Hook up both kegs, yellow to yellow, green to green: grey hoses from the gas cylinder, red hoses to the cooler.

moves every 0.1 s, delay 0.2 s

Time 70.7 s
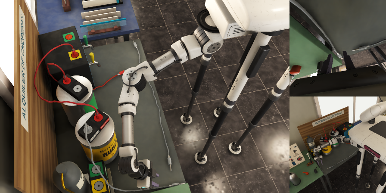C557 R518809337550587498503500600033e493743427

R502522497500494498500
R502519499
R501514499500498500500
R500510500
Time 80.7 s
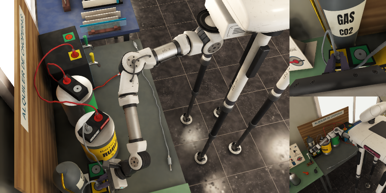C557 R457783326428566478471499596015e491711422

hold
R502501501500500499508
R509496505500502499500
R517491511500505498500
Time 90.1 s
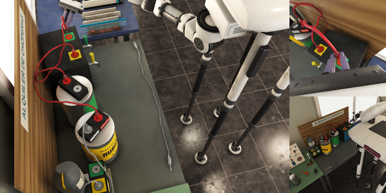C557 R405748511465564432411500545015e512724530

hold
hold
R501504499501500499500
R501508499
R501509500501500499500
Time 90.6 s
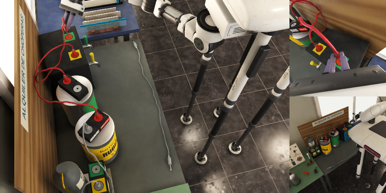C557 R405750511465564432411500545015e513725530

R500507500501500499500
R500506500
R500506500
R500507500
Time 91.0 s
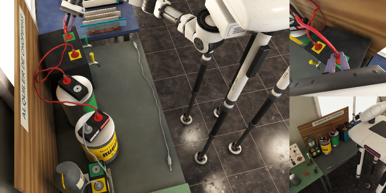C557 R406754511466566433411500545015e513726530

R500507500
R500505500
hold
hold
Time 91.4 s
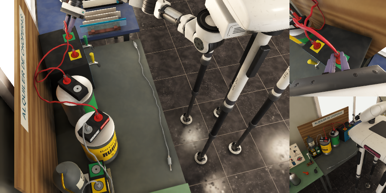C557 R406756511466566433411500545015e513728530

hold
R500506500
R500514500
R500519500501500499500
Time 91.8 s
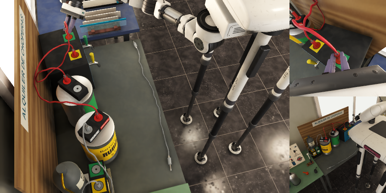C557 R406757511466566433411500545015e513728530

R500522500503500498500
R500525500
R500525500503500497500
R500520499
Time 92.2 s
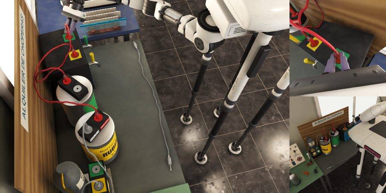C557 R406762511466566434411500545015e513730530

R500518499
R500508499501499498500
R500499499500499499500
R500496499
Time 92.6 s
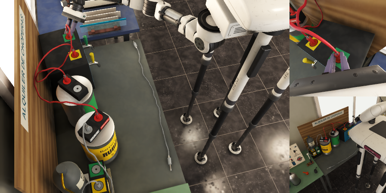C557 R406763511465566433411499546015e513731530

R500496499499500500500
hold
hold
R500496499500500500515
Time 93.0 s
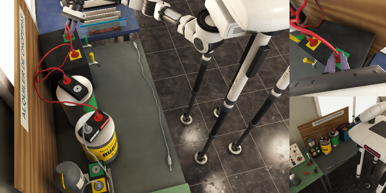C557 R406763511466566433411500545015e513730530

hold
R501496499499500501500
hold
hold
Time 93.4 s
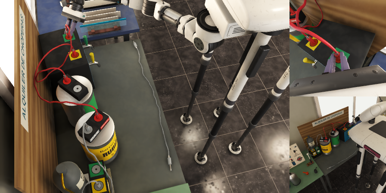C557 R406762511467567433411500545018e513730530

hold
R504499504501500499500
R511494510503500499500
R524491514507501497500
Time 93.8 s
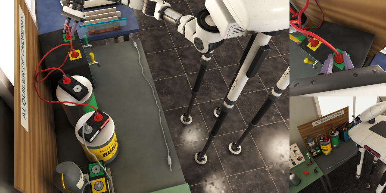C557 R406762511466566433411500545030e513730530

R540493514513503494500e538495528
R552497510519504492500e546491531
R557502505522504491500e546482528
R560507501524504489500
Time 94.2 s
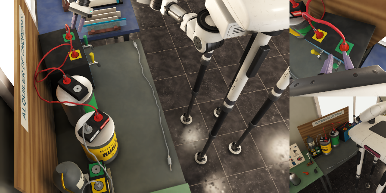C557 R419758516469577445412499548030e523728538

R561511499525504488500
R560513499525502488500
R559516501525499488500
R557522504525493489500
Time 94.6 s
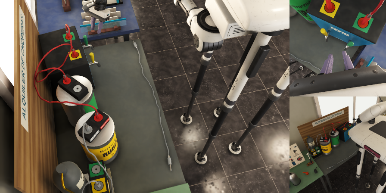C557 R444761516479595478415494552030e542718548

R553528507525486490500
R548533511524478492500
R543538514523472493500
R539540515524471494500
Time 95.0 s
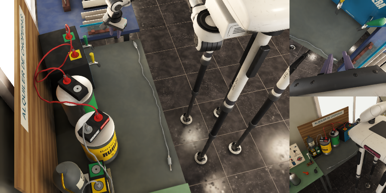C557 R468771518493599513407489536030e551707550

R538540514525473495500e506497500
R537540513526476497500e501501500
R536539513527479498500
R529536514524482500500
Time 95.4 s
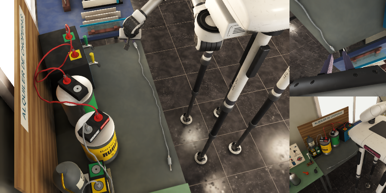C557 R485789524489589544401492491030e557704551

R518534517519486501500
R509529519513491501500
R501522519506495501500
R498514514502498500500
